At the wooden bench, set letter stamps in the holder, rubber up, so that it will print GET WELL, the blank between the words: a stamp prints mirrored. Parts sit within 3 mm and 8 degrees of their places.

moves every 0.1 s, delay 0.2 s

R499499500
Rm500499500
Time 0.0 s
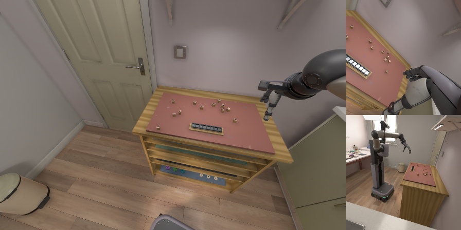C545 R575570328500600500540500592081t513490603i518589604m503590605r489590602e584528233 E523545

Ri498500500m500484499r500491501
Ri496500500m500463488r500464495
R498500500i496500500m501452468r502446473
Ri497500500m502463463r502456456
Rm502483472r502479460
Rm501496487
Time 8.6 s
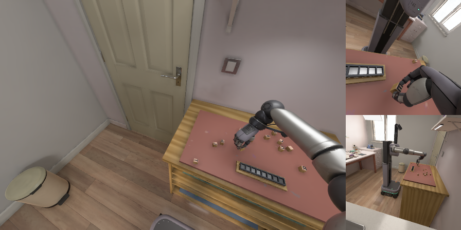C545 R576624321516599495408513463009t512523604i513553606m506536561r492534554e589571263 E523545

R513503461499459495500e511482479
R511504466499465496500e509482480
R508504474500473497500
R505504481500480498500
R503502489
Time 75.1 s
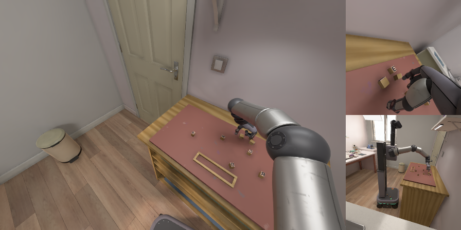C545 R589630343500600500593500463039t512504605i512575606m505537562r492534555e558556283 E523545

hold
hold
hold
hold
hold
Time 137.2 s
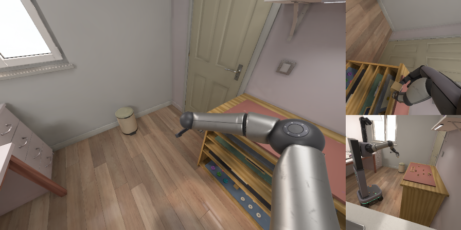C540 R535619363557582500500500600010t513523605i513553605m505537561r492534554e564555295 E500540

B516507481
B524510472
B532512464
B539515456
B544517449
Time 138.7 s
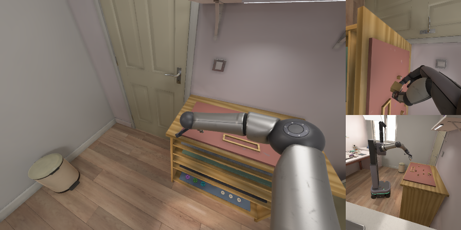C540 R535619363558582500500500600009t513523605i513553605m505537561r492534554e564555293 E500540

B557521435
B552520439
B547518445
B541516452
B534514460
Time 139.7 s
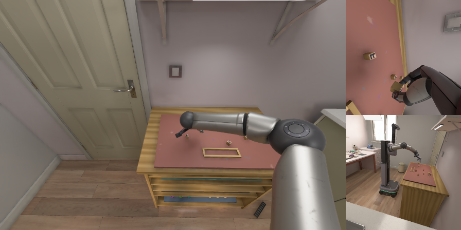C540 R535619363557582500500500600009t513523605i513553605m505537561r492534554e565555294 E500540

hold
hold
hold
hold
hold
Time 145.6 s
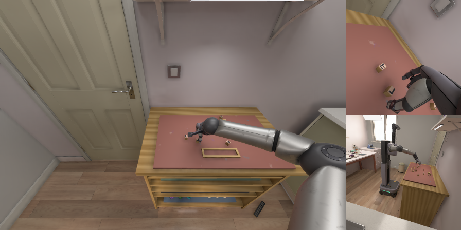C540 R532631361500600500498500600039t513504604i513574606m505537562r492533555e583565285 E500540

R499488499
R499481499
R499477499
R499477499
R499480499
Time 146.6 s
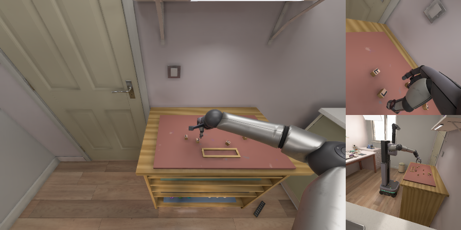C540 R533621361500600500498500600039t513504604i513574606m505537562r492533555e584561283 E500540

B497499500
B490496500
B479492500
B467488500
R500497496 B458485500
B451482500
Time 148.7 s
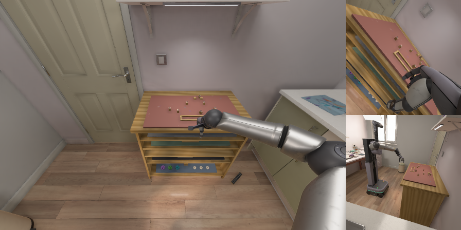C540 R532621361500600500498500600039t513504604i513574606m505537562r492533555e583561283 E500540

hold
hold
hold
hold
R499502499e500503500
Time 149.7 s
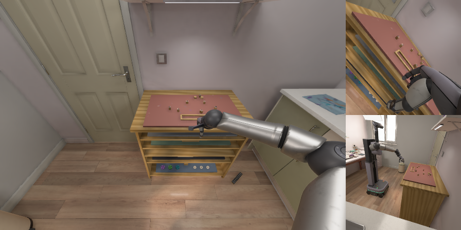C540 R532621361500600500498500600039t513504604i513574606m505537562r492533555e584560283 E500540

R499530500e500527501
R499526499e500525500
R499526499e500525500
R499524499e500525499
R499525499e500527500
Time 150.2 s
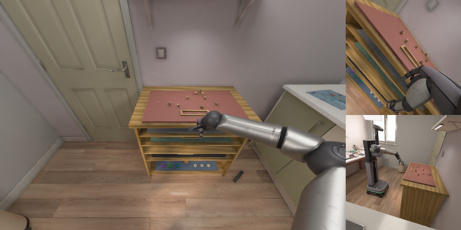C540 R532623361500600500498500600039t513504604i513574606m505537562r492533555e583561284 E500540

R499525500e500527500
R499525499e500527500
R500526499e500527500
R499527499e500527500
R499526500e500527500
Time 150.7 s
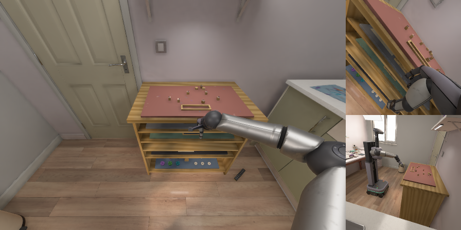C540 R532623361500600500498500600039t513504604i513574606m505537562r492533555e583560284 E500540

R499526500e500527500
R499526500e500527500
R499526499e500527500
R499526499e501527500
R499522499e501524499
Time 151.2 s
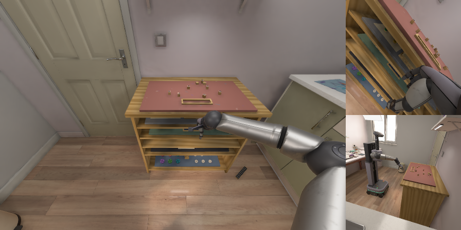C540 R532623361500600500498500600039t513504604i513574606m505537562r492533555e583560284 E500540

R500523499e500524499
R500525499e500526499
R499527500e500528500
R499526500e500528500
R499524500e500527500
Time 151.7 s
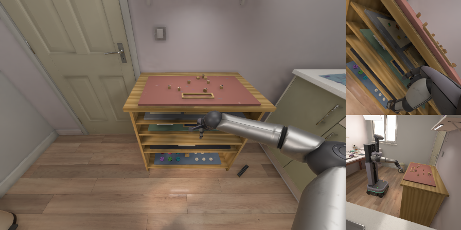C540 R533623361500600500498500600039t513504604i513574606m505537562r492533555e584560283 E500540

R499521499e501525499
R499516499e501521499
R499510499
hold
hold
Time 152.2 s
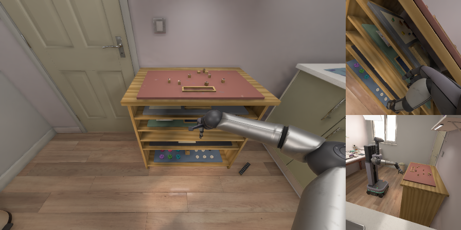C540 R532622361500600500498500600039t513504604i513574606m505537562r492533555e584561283 E500540

hold
R503505497500498500500
R506510495499496500500
R510518491498492501500
R513524488498489501500
R517531484497486502500
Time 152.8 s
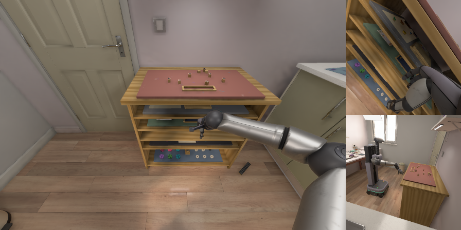C540 R533623360500600500496500600039t513504604i513574606m505537562r492533555e585562283 E500540

R519536481496484502500
R520541477496482502500
R520544474496480502500e518522480
R520547470495478502500
R520549466495476502500
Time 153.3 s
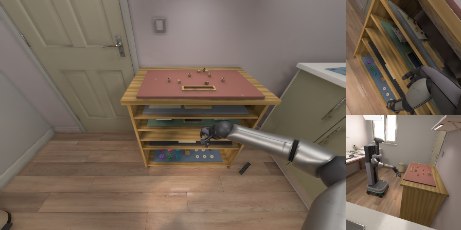C540 R540636353498600495476505597039t513504604i513574606m505537562r492533555e591568277 E500540

R519551463494475503500
R516552459494473503500
R513554455494472503500
R511554451494471503500
R507553448494470503500
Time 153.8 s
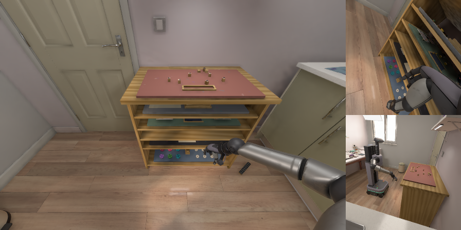C540 R548656339498599486445511583039t513504604i513574606m505537562r492533555e597576270 E500540

R503552445494470503500
R499551441494469503500
R495550438493469503500e497525498
R491547435493469504500e495526500
R487545433493469504500e493525502
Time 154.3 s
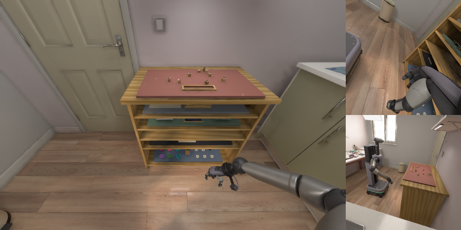C540 R551679316501597476415514551039t513504604i513574606m505537562r492533555e598586267 E500540

R483543431493470504500e491525504
R480541430494470503500
R477538429494471503500
R475535429494472503500
R473532430494474503500
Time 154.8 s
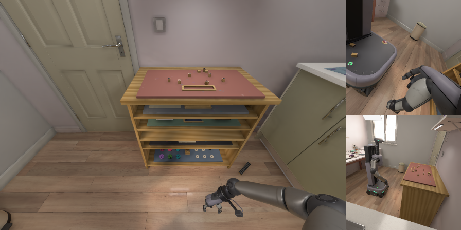C540 R546699288509595469401512508039t513504604i513574606m505537562r492533555e595597268 E500540

R471529431494475503500e477530512
R470526434495476502500e474531512
R470523437495478502500
R471520441496480502500
R472518446496482502500
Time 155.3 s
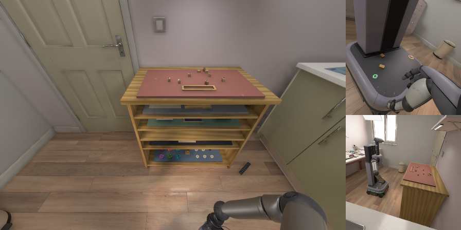C540 R535713259517592466405506469039t513504604i513574606m505537562r492533555e586609273 E500540

R474515452496484502500
R477512459497487502500
R483508469498490501500
R487505478499493501500e484513499
R493503488499496500500
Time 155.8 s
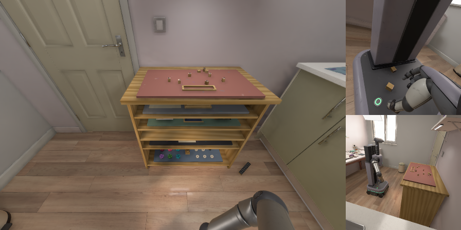C540 R524720237524591466416501445039t513504604i513574606m505537562r492533555e572621278 E500540

R496501494
hold
hold
hold
hold
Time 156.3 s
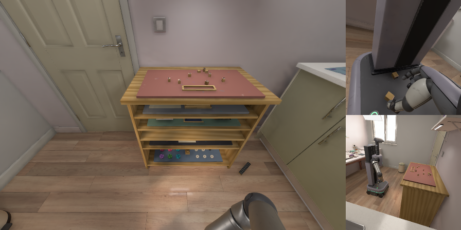C540 R520722231525591466420500440039t513504604i513574606m505537562r492533555e568624278 E500540

hold
R500500501
hold
R500500501
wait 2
R499505502498500498500
R498509503495501497500
R497515504493502495500
R496517504491503493500
R496517504491503493500
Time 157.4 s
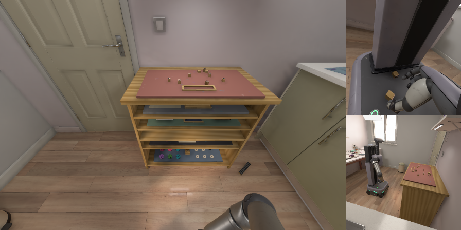C540 R520723232527590464420500440039t513504604i513574606m505537562r492533555e567625277 E500540

R496514503492503494500
R497509502
hold
hold
R500500500
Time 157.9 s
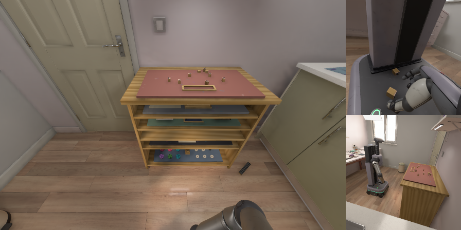C540 R519729233532582453418500443039t513504604i513574606m505537562r492533555e560632274 E500540

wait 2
R501506498t500510500i500493500
R503512496t500513500i500489500
R503517494t500512500i500489500
R503517495t500510500i500489500
R503515495t500508500i500487500
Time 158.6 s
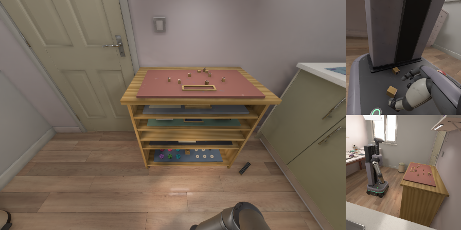C540 R520731232532582453418500443030t513511604i513569606m505537562r492533555e559633272 E500540

R502512496t500508500i500494500
Rt500508500i500493499
R500503499t500503499i501494498m500500499
Rt500501500i500497500m500499500
Rt500501500i500498500
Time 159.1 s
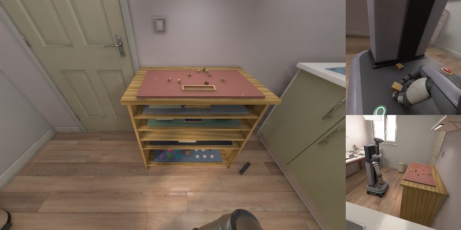C540 R521737230532582453417500444010t513523604i513555606m505537562r492533555e556637268 E500540

R500500500t500506499i500495499m500500499r500501499
Rt500507498i501493498m500500497r500500497
Rt500507498
Rm500500497r500500498
Ri501494498m500500497r500500498
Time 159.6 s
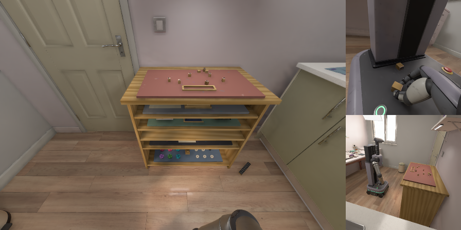C540 R521738230532582453418500443005t513526604i513551605m505536560r492534553e556637268 E500540

Rr500500498
Rm500500497r500500498
hold
R499498501
R499494501m500501498r500501498
R498488503
R498483504
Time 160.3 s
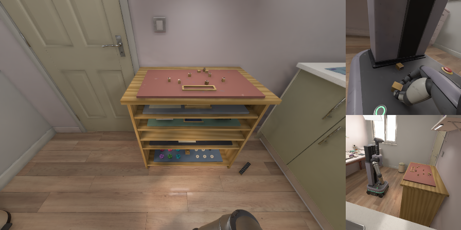C540 R521737230532582453418500443005t513526604i513551605m506537555r492534550e556637268 E500540

R497478504
R496475505e513486513
R496474505
R496475506
R496478505
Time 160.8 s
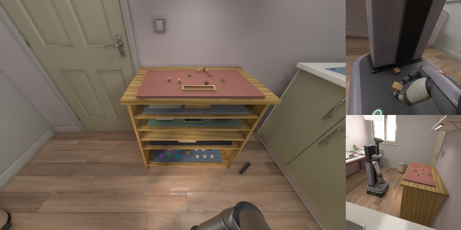C540 R520729232532582453418500443005t513526604i513551605m506538554r492535548e560632273 E500540

R497483504
R498488502
hold
hold
hold
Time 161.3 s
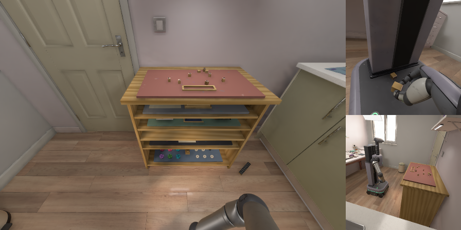C540 R519722234532582453418500443005t513526604i513551605m506538554r492535548e563627278 E500540

hold
R503498505501500501500
R507496512502500501500
R512494521504501502500
R515492528505501503500
R519489534507501503500
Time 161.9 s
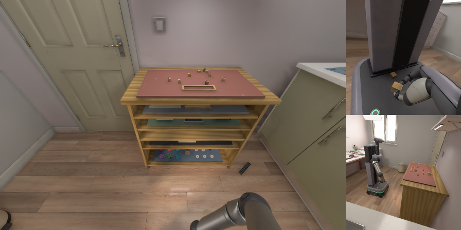C540 R520721236532583454417500443005t513526604i513551605m506538554r492535548e565626278 E500540

R522486540508501504500
R524483546509502505500t502506499r500501500e529474499
R525481551510502505500e531473495
R525478554511502506500
R524475557512503506500
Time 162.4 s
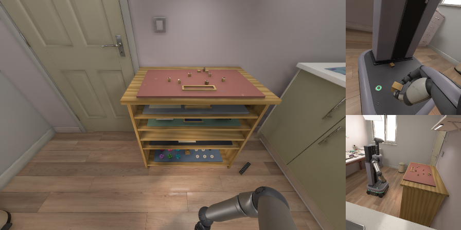C540 R528716252526589463416501446006t513526604i513551605m506538554r492535548e574617280 E500540

R522471560513503506500
R520468562513503506500
R517465563514503507500
R514462564515503507500
R510459563515503508500e516478491
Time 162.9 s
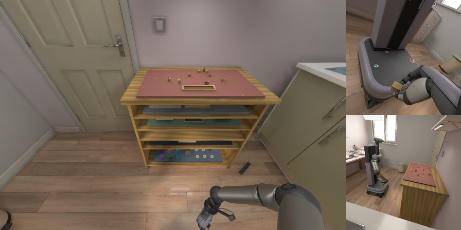C540 R538705278516596479414503449006t514526604i513550605m506538554r492536548e585605277 E500540

R506456563515503508500t500506498e513480492
R502453562515503508500e510482494
R498450562515503507500
R493448561515503507500
R488446559515503508500
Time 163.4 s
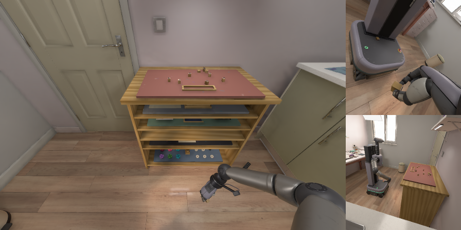C540 R541687305504600500411504454006t514526604i513550605m506538554r492536548e592595274 E500540

R484444556516503508500
R480443554515503508500
R477443551515503507500
R474443548514503507500e493490511
R471443545514503507500
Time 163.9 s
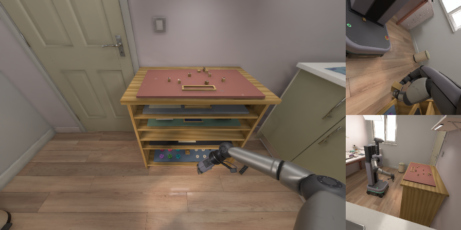C540 R535664330494597522409503459006t514526604i513550605m506538554r492536548e592587276 E500540

R469444542513503507500
R468445538512503506500
R468448535511503506500
R468451531511502505500t499506499
R470455527510502505500
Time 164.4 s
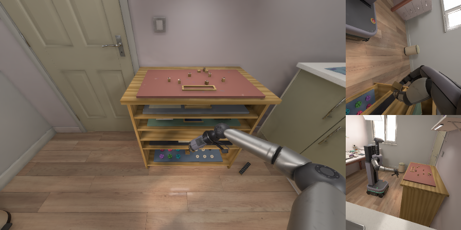C540 R523640349486590540407502463006t514526604i513550605m506538554r492536548e588582281 E500540

R473460523508502504500
R476466519507501504500
R481474515505501503500
R486481510504501502500
R492489505i501495499
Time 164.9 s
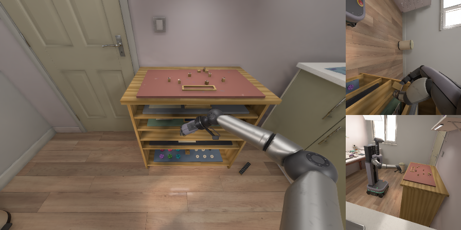C540 R511623361482584552406500466006t513526604i513550605m506538554r492536548e582577287 E500540

Rm500500501
R498498500t500505498i500496499
Rt500504499i500496499r500500501
Rt501502499i500497499m500499502r500499502
hold
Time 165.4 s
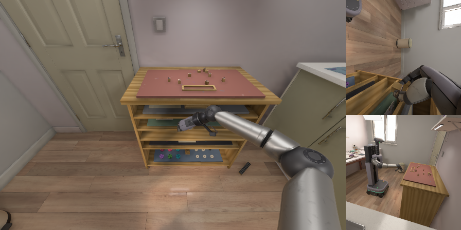C540 R509620363481582554406500467006t512526604i513551605m506538555r492536548e580575289 E500540

Rt501503499
Rt501506499i501495499
R499499499i501494498
Rt500507498m500501499r500501499
Ri501493498
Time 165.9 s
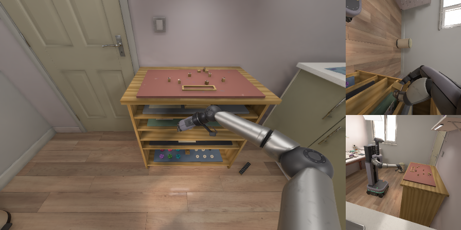C540 R509620363481582554406500467005t513526604i513551605m506536556r492535550e580575289 E500540

Ri501495499
Ri501494498m500500499r500500499
hold
hold
R499498499
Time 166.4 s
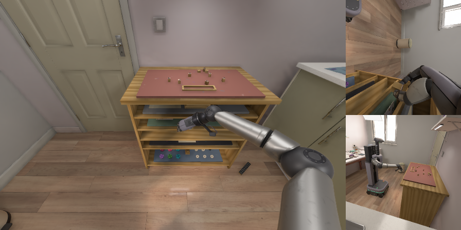C540 R509620363481582554406500467005t513527604i513551605m506537555r492536549e580575289 E500540

R499495499e501499499
R499489499e501494500
R499483499e501486499
R499478499e500479500
R499473499e500475500
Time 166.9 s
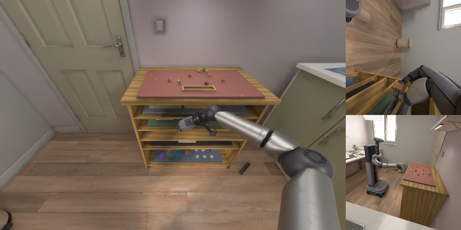C540 R508619363481582554406500467005t513527604i513551605m506537555r492535549e580576289 E500540

R499467500e500472500
R499467500e500471500
R499468500e500470500
R499470499e500471500
R499473499e501473499
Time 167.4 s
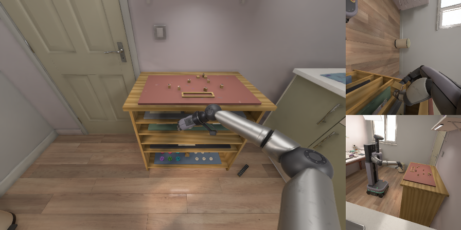C540 R508618363481582554406500467005t513527604i513551605m506537555r492535549e580577289 E500540

R499472499e501472499
R500471499e501472499
R499472499e500472500
R499472499e500473500
R499473500e500474500
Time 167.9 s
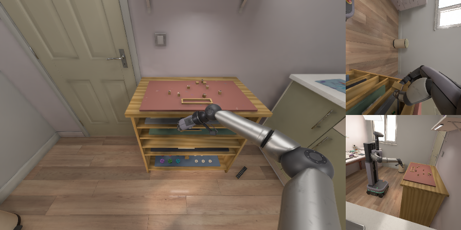C540 R509618362481582554406500467005t513527604i513551605m506537555r492535549e580576289 E500540

R499472500e500473500
R499472500e500472500
R499471499e500471500
R499471499e501472499
R499471499e501472499
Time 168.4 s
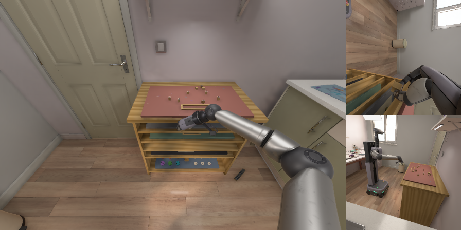C540 R508618363481582554406500467005t513527604i513551605m506537555r492535549e580577289 E500540

R500470499e501471500
R499470499e500471500
R499472499t502506499m500500499e500472500
R499473499e500473500
R499475499e500475500
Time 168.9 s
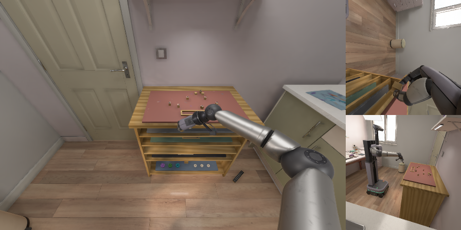C540 R509618363481582554406500467005t513527604i513551605m506537555r492535549e580576289 E500540

R499479499e500478500
R499484499e501482500
Re500489500
hold
hold
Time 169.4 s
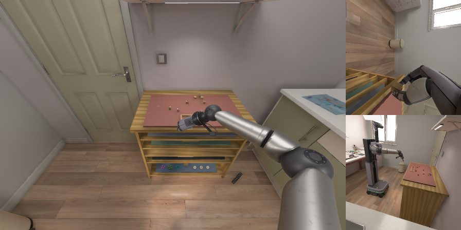C540 R508619362481582554406500467005t514526604i513551605m506537554r492535549e580576289 E500540

R499498500
Rt500507498
hold
hold
B502500500
B509498500
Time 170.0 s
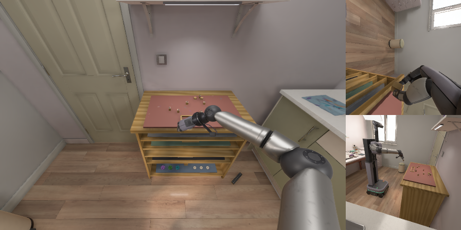C540 R508619363481582554406500467005t514527604i513551605m506537554r492535549e580576289 E500540

B520495501
B532493502
B542491503
B551489503
B557487504
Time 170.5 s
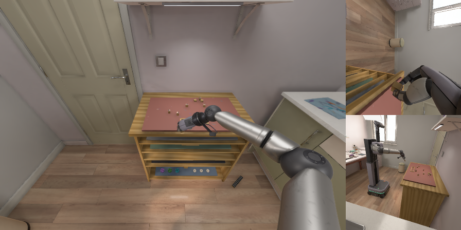C540 R509619363481582554406500467005t514527604i513551605m506537554r492535549e580576288 E500540

B560486504
B562486504
Rt499506498i501493498 B561487504
B558488504
B553488503
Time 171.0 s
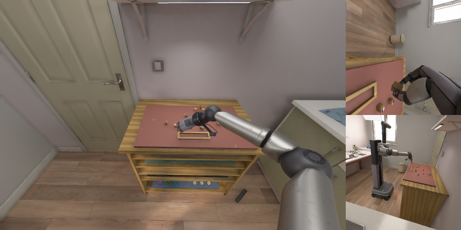C540 R508619363481582554406500467005t514527604i513551605m506537554r492535549e579576285 E500540

B546490502
B536492502
B525494502
B514497501
hold
